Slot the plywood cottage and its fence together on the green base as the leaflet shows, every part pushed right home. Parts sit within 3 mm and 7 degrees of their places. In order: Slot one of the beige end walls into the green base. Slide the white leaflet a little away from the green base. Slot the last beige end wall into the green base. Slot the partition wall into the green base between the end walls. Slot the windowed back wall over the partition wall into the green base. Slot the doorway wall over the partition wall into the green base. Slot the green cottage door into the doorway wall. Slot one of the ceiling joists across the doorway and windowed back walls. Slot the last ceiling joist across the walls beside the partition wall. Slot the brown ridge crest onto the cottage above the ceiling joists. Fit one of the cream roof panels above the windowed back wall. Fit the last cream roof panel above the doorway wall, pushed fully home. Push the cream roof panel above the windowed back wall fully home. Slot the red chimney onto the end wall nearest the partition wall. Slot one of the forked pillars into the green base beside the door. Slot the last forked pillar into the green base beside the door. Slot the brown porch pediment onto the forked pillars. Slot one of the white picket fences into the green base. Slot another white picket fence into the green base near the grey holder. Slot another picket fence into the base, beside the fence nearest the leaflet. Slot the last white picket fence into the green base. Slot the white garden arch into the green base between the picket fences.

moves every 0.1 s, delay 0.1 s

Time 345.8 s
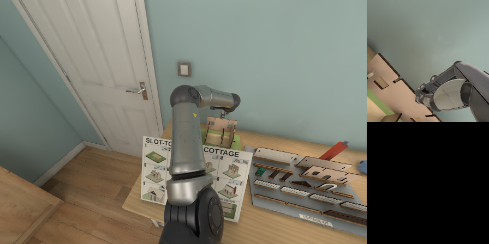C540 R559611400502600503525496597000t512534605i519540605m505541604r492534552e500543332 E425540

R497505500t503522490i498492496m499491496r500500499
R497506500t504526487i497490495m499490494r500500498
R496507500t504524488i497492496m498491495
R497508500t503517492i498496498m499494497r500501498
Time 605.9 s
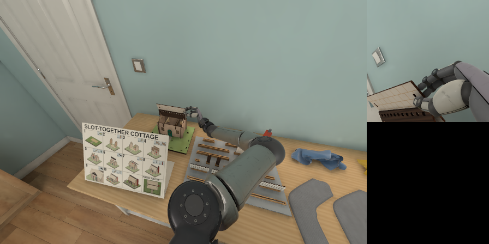C540 R503602402405507531526464590007t513529605i520550605m505548606r492534555e563574308 E425540

Rt500505500i500495500m500497499
Rt500500499i500495500m500499499
Rt501507498i499498499m500495498
Rt502518492i498493496m499490495r500500498
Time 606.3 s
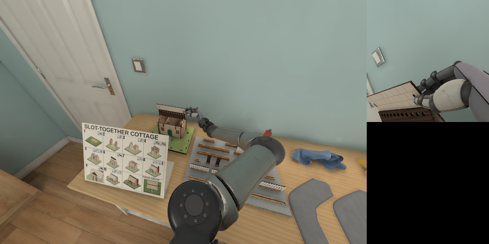C540 R503602402405507531526464590001t513531605i520545606m505545606r492534555e563574308 E425540

Rt503528486i497489494m498486492
Rt504529485i497488494m498485491r500500497
hold
Rr500500498
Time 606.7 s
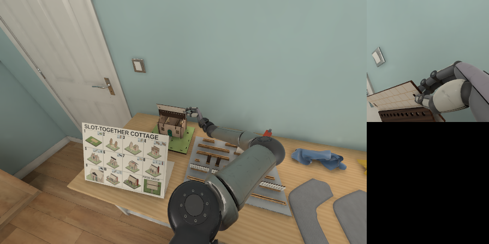C540 R503602402405507531526464590000t513533604i520544605m507544606r492534553e563574308 E425540

Rr500500498
Rr500500498
hold
Rr500500498
hold
R499498499500500501500
R499496498r500501498
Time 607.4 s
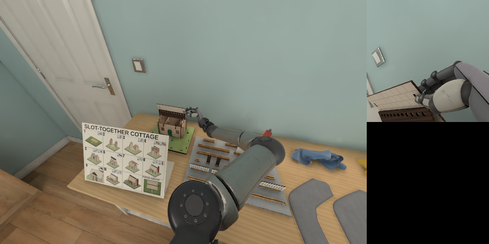C540 R503602402405507531527464590000t513533604i519544605m506544606r492534549e563574308 E425540

R498492497501499502500
R498489495501499503500
R498488495501498504500
R498489495r500501499
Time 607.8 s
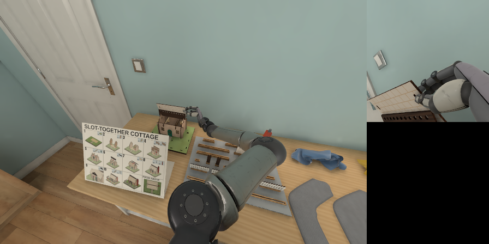C540 R503599401405504530527464589000t513533604i519544605m506544605r492535548e563573308 E425540

R498492497501499503500
R498495498
hold
hold
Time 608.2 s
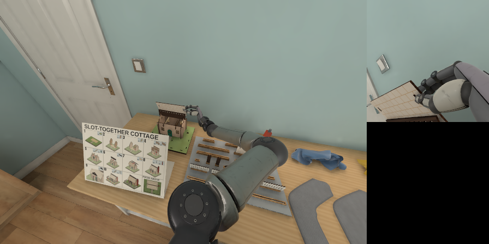C540 R503597400404501529527465589000t513533604i519544605m506544605r492536547e564573307 E425540

R499499499
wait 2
R499500501503500499500
R499502503506500498500
R500503505509500498500
R501504507511501498500
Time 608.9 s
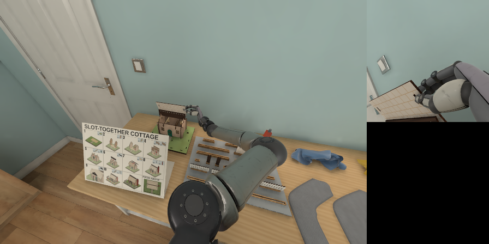C540 R503597401404501529527462588000t513533604i519545605m506544605r492536547e563574308 E425540

R501505508513501498500
R501506508515502497500
R501506509515502497500t503527486
R501507509515502497500
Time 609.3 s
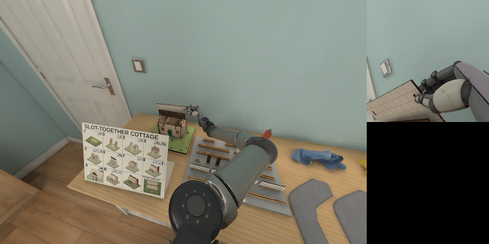C540 R503599403405499530527449582000t513534604i519545605m506544605r492536547e561578312 E425540

R501506510515501497500
R501508510515501497500
R501512509513501498500
R501517508511501499500
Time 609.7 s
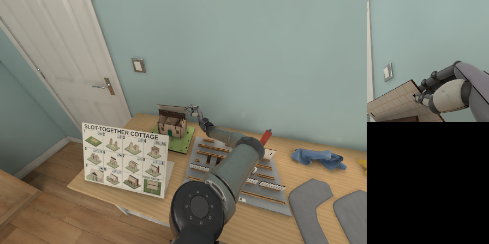C540 R504602407405496531526434570000t513534604i519545605m506544605r492536547e555583317 E425540

R501520507
R500520505504499500500
R500518503
R500516502
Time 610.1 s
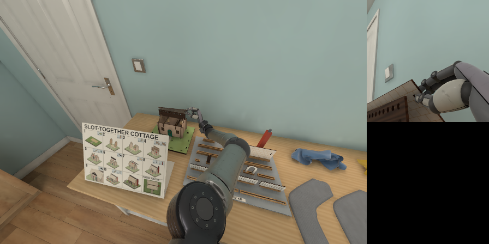C540 R505608410405494531526427563000t513534604i519545605m506544605r492536547e548590322 E425540

R500513501
R499509501500499501500
R499505500
Rt502527486
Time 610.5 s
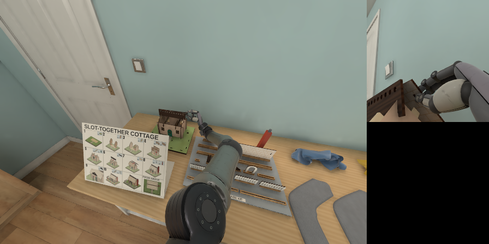C540 R505613411405493530525427563000t513534604i519545605m506544605r492536547e544594324 E425540

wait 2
R499499499
hold
R499499499501500499500
R499499498502501498500
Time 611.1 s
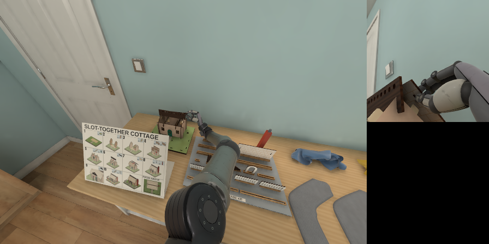C540 R505614411405493530525427563000t513534604i519545605m506544605r492536547e543595324 E425540

R498499498503501497500
R498500498504501497500
R499501498503500497500
R499502500501499496500
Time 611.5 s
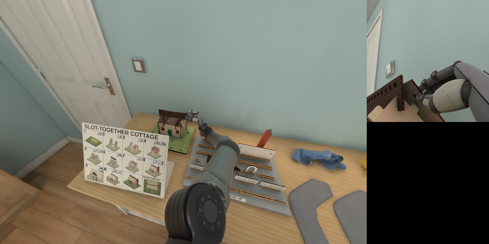C540 R505615411405495531524424561000t513534604i519545605m506544605r492536547e542595324 E425540

R499503501500498496500
R499503501499498495500
R499502501499497496500
R500501500499497496500
